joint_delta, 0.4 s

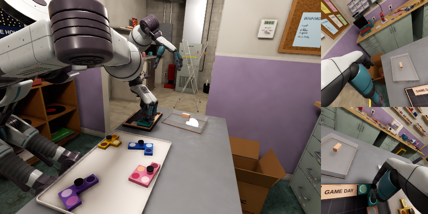R joints 146 22 -109 120 -104 99 -41, 642 -3 60, 0 1 -100, 72 -69 -1, 8, tips 22 36 153, 24 75 155, 9 55 79. L joints 126 57 -58 115 72 -97 51, 720 254 283, 0 0 -100, -100 0 0, 119, tips 22 14 152, 30 -130 154, 6 -130 154. Torso joints 270. Camera 718 -738 412, -2 93 -36, 100 5 6

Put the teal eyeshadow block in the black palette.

R493499495500491497505492t501509498i501491497
